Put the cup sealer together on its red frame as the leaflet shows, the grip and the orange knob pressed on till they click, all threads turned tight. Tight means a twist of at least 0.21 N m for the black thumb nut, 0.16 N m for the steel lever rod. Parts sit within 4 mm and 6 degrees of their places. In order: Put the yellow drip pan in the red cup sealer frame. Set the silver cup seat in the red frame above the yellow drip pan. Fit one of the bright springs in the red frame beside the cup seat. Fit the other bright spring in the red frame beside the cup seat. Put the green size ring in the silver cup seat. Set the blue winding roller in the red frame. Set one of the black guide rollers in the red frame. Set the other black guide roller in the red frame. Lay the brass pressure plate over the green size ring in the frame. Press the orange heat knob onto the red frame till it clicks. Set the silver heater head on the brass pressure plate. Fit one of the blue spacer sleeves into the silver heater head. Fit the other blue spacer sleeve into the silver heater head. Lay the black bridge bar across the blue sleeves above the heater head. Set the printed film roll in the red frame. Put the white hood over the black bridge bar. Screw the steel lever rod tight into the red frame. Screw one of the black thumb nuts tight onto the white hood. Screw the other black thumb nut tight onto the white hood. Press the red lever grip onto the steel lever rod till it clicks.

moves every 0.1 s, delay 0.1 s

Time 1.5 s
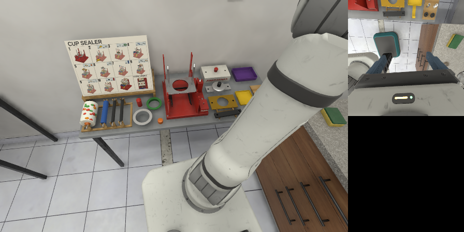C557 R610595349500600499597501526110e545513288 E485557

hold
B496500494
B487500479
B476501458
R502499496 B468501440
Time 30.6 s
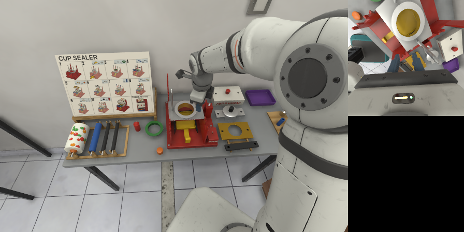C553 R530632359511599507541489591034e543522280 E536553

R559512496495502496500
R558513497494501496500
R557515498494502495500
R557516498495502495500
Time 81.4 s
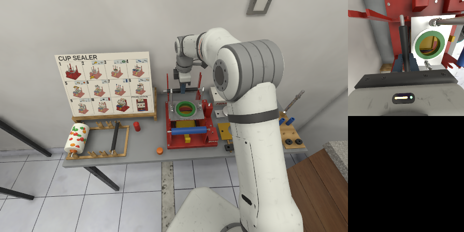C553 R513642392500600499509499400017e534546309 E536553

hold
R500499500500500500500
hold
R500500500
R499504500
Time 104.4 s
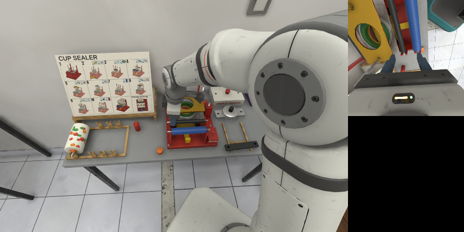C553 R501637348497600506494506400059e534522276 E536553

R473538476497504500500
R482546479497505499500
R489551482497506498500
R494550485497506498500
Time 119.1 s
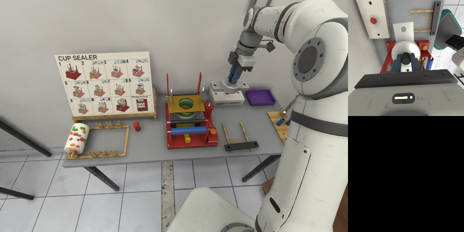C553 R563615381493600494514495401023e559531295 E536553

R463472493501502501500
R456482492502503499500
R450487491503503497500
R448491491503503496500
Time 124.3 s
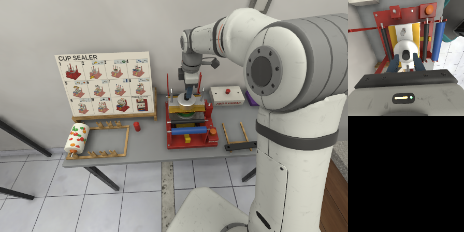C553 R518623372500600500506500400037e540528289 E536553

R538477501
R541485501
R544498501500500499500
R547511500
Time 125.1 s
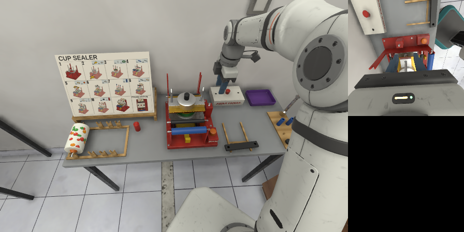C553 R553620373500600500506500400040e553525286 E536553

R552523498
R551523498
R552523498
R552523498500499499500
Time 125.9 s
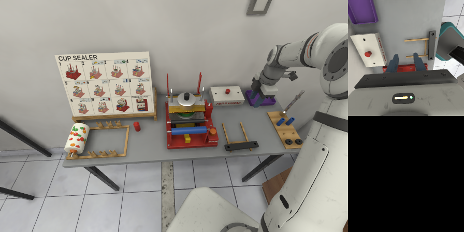C553 R596640371500600500507500400040e572533295 E536553

R552523498
R552523498
R552523498
R551523498
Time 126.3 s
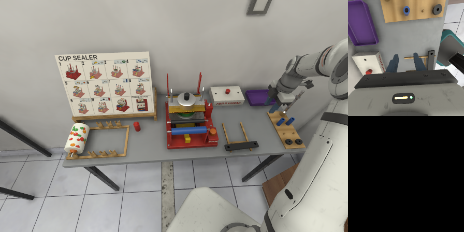C553 R617649371499600500507500400040e584540300 E536553

R550523498
R547521498
R536516499
R523510499
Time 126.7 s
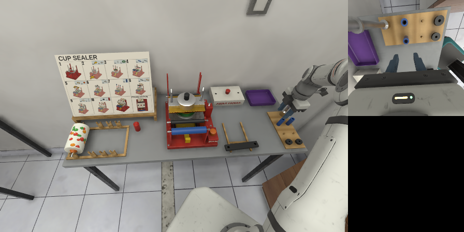C553 R638659370499600500507500400040e596551303 E536553

R511505499
hold
hold
hold
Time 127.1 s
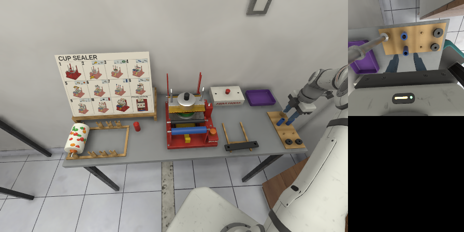C553 R644662370500600500507500400040e600554304 E536553

hold
R498507501
R496516501
R497526500
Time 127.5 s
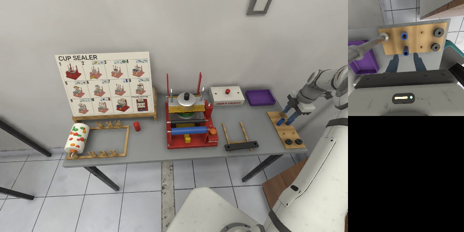C553 R644664370500600500507500400040e600555304 E536553

R499528500
R500522500
R500513501
hold
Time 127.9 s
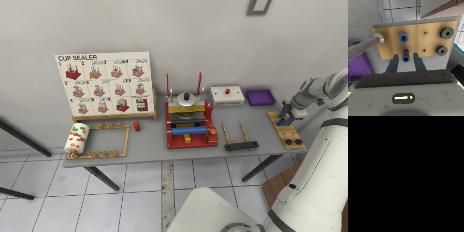C553 R643674370500600500507500400040e601560307 E536553

hold
R500499499500500500468
hold
R500500500
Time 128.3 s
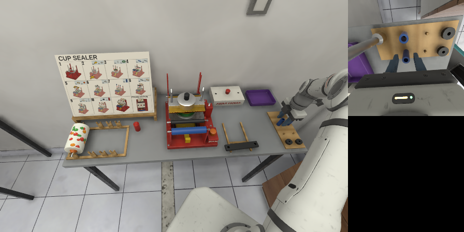C553 R643674370500600500507500400040e602560308 E536553

hold
hold
hold
hold
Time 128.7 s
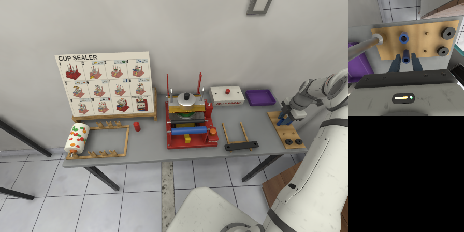C553 R643674370500600500507500400025e602560308 E536553

hold
hold
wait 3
R500492500
R499483499
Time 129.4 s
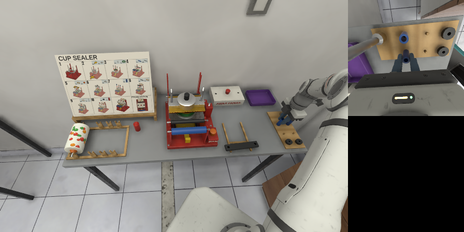C553 R643674370500600500507500400019e602560308 E536553

R496473499500499500500
R490468499500497500500
R478469499500492500500
R466472497499488500500
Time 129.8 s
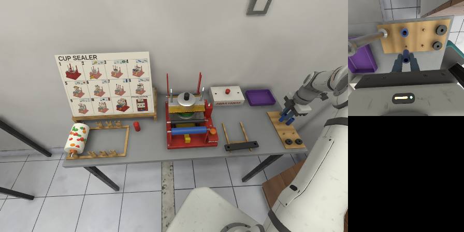C553 R640663370500600501510501401019e599555305 E536553

R456475496499485500500
R450476496500484500500
R448477496500484501500
R448476496499484501500
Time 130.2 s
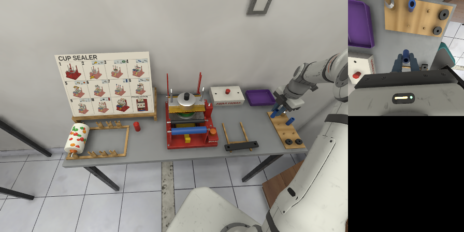C553 R622653368500600500532500405019e588543300 E536553

R448477496499484501500
R448477496500483500500
R448477496500483500500
R448478496499484501500
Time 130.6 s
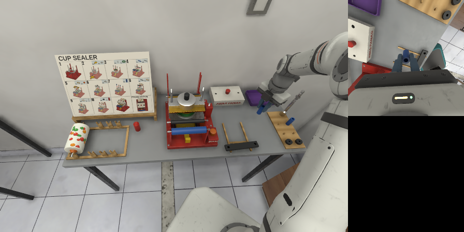C553 R603645367500600500550500414019e576534295 E536553

R447478496499484501500
R448478497500484501500
R448477496500484500500
R448478496499484500500
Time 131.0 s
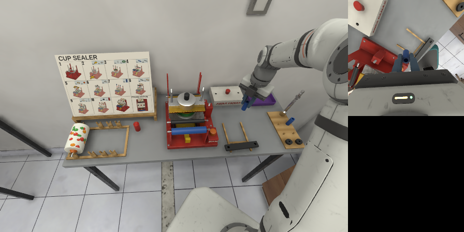C553 R581635365500600499569500428019e565527288 E536553

R448478497499484501500
R448478497499484501500
R448477497500484501500
R447478497500484500500
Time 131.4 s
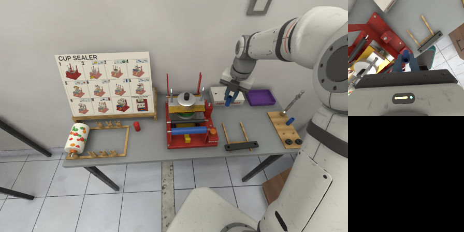C553 R560626364500600498584499446019e556523283 E536553

R448478499500484500500
R448479502500484501500
R448478505500483501500
R448479506500484500500
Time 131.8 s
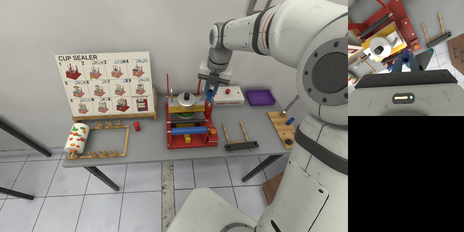C553 R538617363501600498594499467019e548521279 E536553

R448480509500484500500
R448482511500484501500
R449486513501485501500
R451490513501486501500
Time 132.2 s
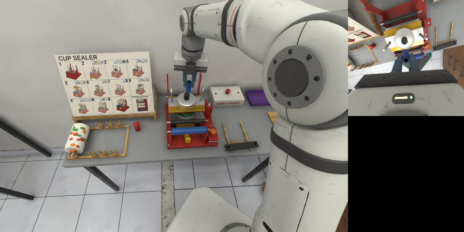C553 R514608367501600499600499493019e540523281 E536553

R462494510501489501500
R475498507501493501500
R489499504
R496500501500499500500
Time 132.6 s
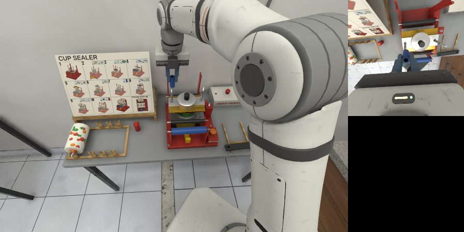C553 R499606371500600500600500507019e534527286 E536553

hold
hold
R501504500
R501509500
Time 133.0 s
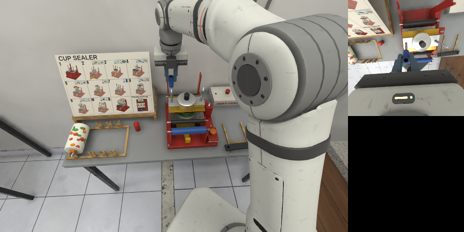C553 R499606371500600500600500507019e533527287 E536553

R501513500
R500516500
R500522500
R500528500
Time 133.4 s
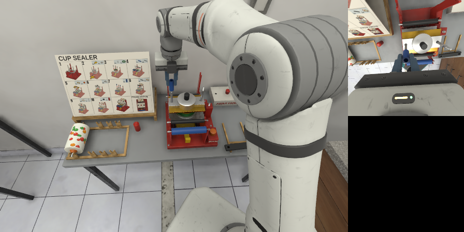C553 R499612371500600500600500507019e533528288 E536553

R500532500
R500532500
R500527500
R500521500
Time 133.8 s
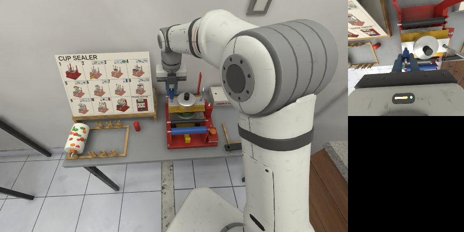C553 R499623371500600500600500507019e532530291 E536553

R500514500
R500509500
R500505500
hold
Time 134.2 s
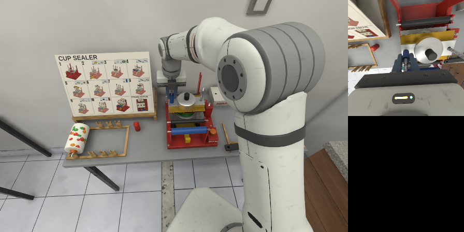C553 R499630371500600500600500507019e531532293 E536553

hold
R500500500
hold
hold
hold
R500500500500500500515
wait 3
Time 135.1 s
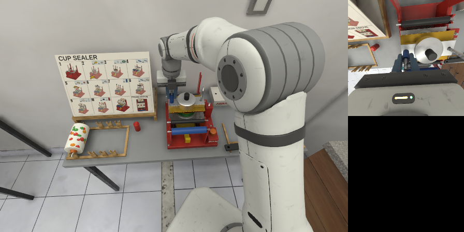C553 R499630371500600500600500507023e531532293 E536553

hold
hold
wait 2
R500492500
R500483499
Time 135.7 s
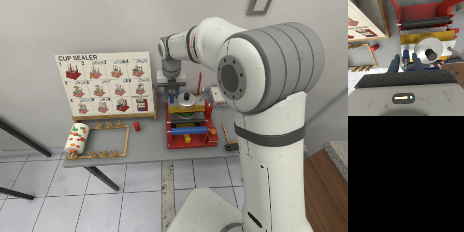C553 R499630371500600500600500507034e531532293 E536553

R500469499500500501500
R501459498500501502506
R505456496499502503500
R511462493499502504500
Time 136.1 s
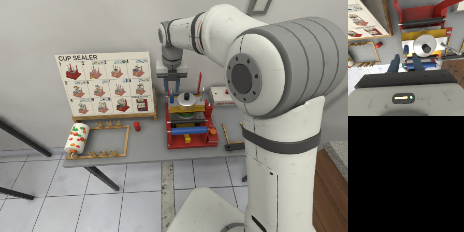C553 R500617371498600500600502506039e533529289 E536553

R518477493499503503500
R526492492499504501500
R536507492499506500500
R546517492499507499500
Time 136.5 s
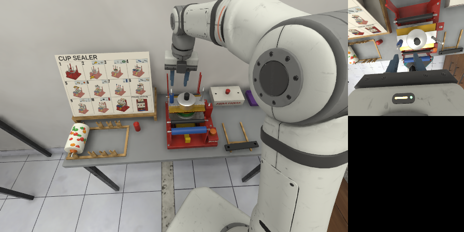C553 R508609368495600499600505501040e538525284 E536553

R552521492499507498500
R553521492500508498500
R554519493500508499500
R555517493500508499500
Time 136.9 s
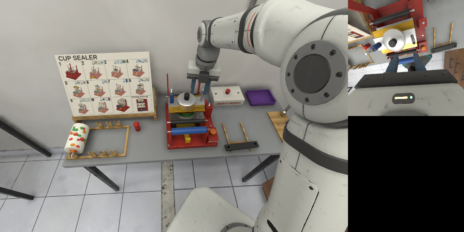C553 R529617364496600499599504490040e545522281 E536553

R555517496500509499500
R554517498501509499500
R554518499501509499500
R554520501501509499500
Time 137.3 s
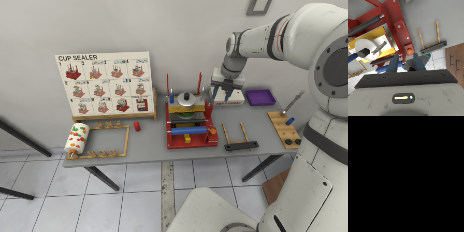C553 R552624363496600500597504478040e553522281 E536553

R554520501501509499500
R555519501501508498500
R555519501501508498500
R554519502501508499500
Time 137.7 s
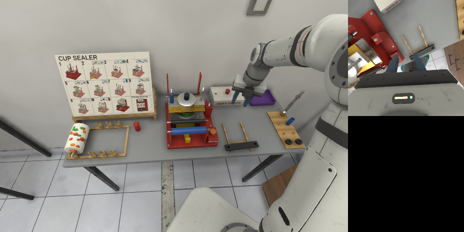C553 R575633364498600501594503466040e561524284 E536553

R554519502501508500500
R554519501502508499500
R554519501501508499500
R554519501501508499500
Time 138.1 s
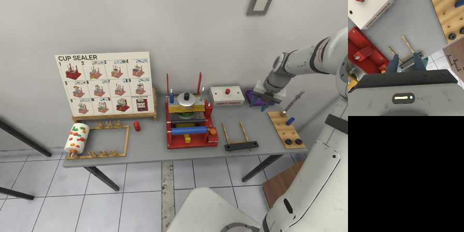C553 R597641364498600503589503455040e571529289 E536553

R554520502501507499500
R554520502501507499500
R554519503501507499500
R554519504500507499500
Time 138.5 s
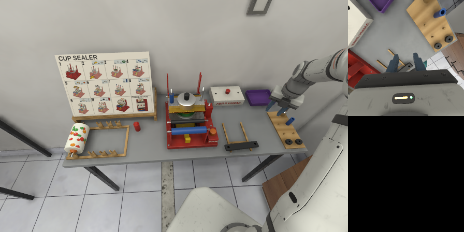C553 R620649365499600504584503446040e583536295 E536553

R553519505500506499500
R553518506499506499500
R552518508498506499500
R549517509498505500500
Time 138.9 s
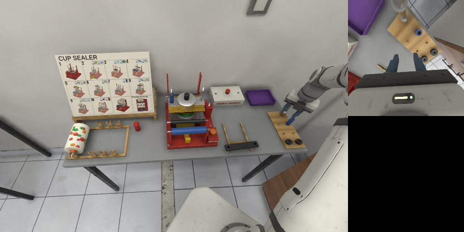C553 R639656367500600504579502439040e596547300 E536553

R537513508498504500500
R524507506498502500500
R511503503
hold
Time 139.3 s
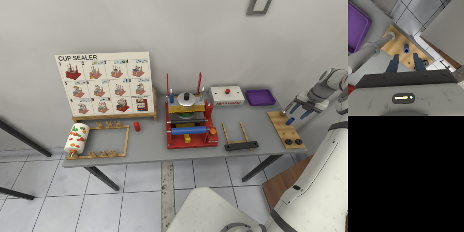C553 R656662371500600500576500435040e605560305 E536553

hold
hold
hold
hold
R499507500500501500500
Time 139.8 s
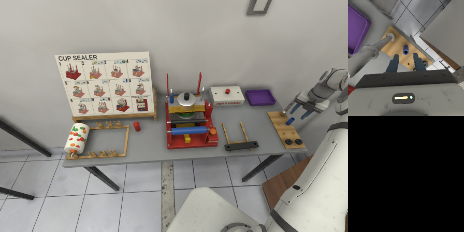C553 R656662371500600500576500435040e606561305 E536553

R499516500
R500525500
R500527500
R500521500
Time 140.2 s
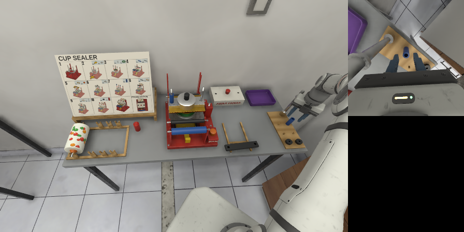C553 R656669371500600500575500434040e607564306 E536553

R500512500
R500505500
hold
hold
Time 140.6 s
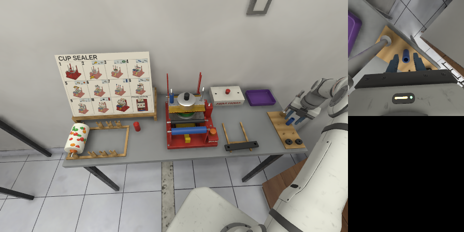C553 R656674371500600500575500434040e608567308 E536553

R500499500500500500468
hold
hold
hold
hold
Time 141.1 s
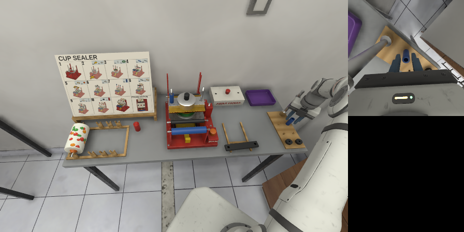C553 R656674371500600500575500434029e608567308 E536553

hold
hold
hold
R500492500
R499483499
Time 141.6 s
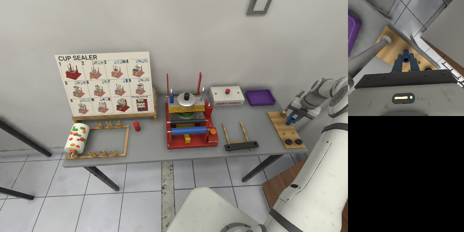C553 R656674371500600500575500434019e608567308 E536553

R498473497501500500500
R494467495502499501500
R486466491504498502500
R477470487506497502500
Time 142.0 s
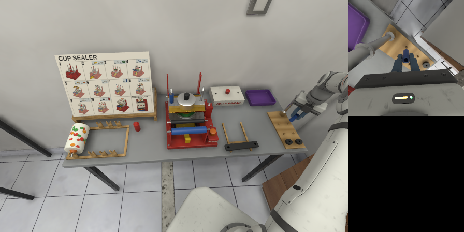C553 R654663370499600502576502435019e606560304 E536553

R467473490505495502500
R459474497502492501500
R454475504499491500500
R452475506498491499500
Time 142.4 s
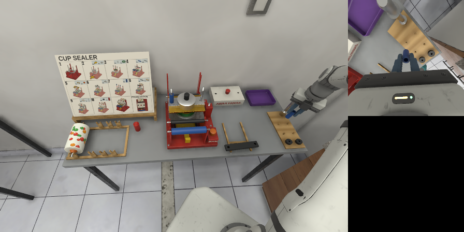C553 R642653367497600508580507441019e598546298 E536553

R452475505498490499500
R451476504499490499500
R451476503499491499500
R450475503499491499500
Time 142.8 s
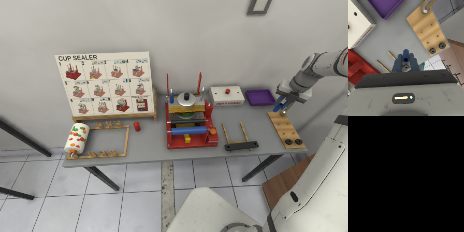C553 R622643369498600505588504452019e585537295 E536553

R451475504499490499500
R451475505499490499500
R451476505499490500500
R451476505499491500500
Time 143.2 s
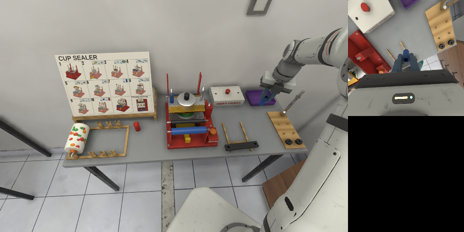C553 R599631370500600504594502466019e574530291 E536553

R451476504499491499500
R451475504500491499500
R450476504500491499500
R450476504500491499500
